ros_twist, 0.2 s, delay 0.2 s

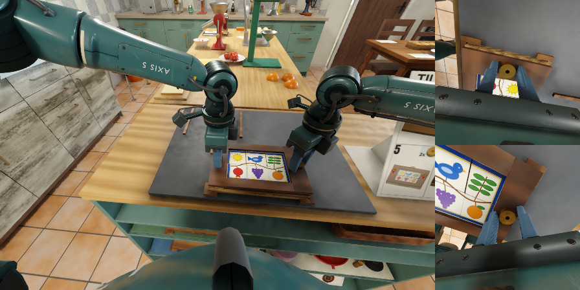R 418 -191 60, 0 0 -100, 59 -81 0, 34. L 425 22 61, 0 0 -100, 100 -3 0, 34. Base. Camera 112 5 404, 72 4 -69, 6 -100 0

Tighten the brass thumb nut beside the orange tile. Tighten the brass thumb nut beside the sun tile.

right_twist: {linear: {x: 0.000, y: 0.000, z: 0.000}, angular: {x: 0.00, y: 0.00, z: -1.43}}
right_gripper: {position: 0.020}
left_twist: {linear: {x: 0.000, y: 0.000, z: 0.000}, angular: {x: 0.00, y: 0.00, z: -1.48}}
left_gripper: {position: 0.020}
cmd_vel: {linear: {x: 0.000, y: 0.000}, angular: {z: 0.00}}
